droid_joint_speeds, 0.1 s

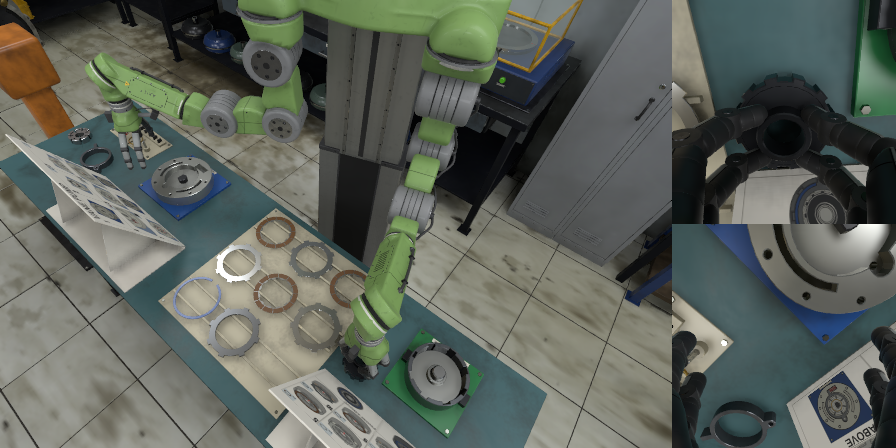R joints 81 -6 77 40 124 143 17, 154 -644 110, 0 0 -100, 89 45 0, 126, tips 18 -74 147, 18 74 147, -18 74 147, -18 -74 147. L joints -1 -11 65 52 130 135 15, 511 186 41, 0 0 -100, 44 90 0, 24, tips 19 20 146, 18 -20 145, -18 -17 145, -18 17 145. Torso joints 776. Base. Camera 827 187 917, -60 -17 -78, -33 94 5

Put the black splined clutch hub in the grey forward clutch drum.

[0.00, -0.02, 0.02, 0.01, 0.00, 0.01, 0.00, 0.00, 0.000, 0.000, 0.000, 0.000, 0.000, 0.000, 0.000, 0.000, 0.000, 0.000, 0.000, 0.000, 0.36, -0.26, 0.61, -0.11, -0.32, 0.37, -0.83, 0.93, -0.003, -0.011, -0.008, 0.010, 0.032, -0.015, 0.010, 0.030, -0.017, 0.010, -0.021, -0.010, 0.000, 0.000, 0.000, 0.00]
